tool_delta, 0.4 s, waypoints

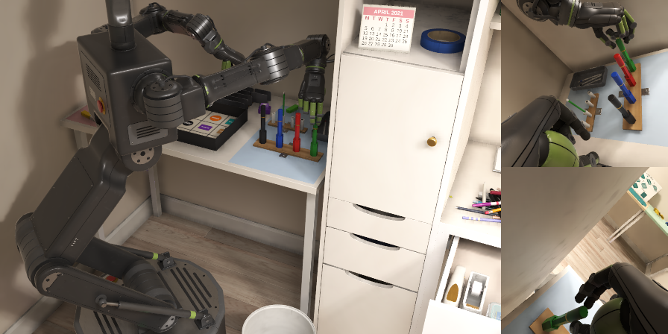R 199 865 1594, 0 100 0, -17 0 -99, 22, tips 15 28 124, 24 65 125, 6 66 125, -10 40 66, -21 39 60. L -51 813 1720, 1 100 0, -98 0 -17, 8, tips 15 -30 125, 16 -63 126, 6 -43 74, -10 -40 66, -22 -39 59. Base. Camera 1006, 0 55 84, 100 0 0

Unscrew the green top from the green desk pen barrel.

R501499500500500498488t500506500i500494500m500494500r500500500l500500500 L500500500500500500499i500500500m500500499r500500500l500500500 B500500500
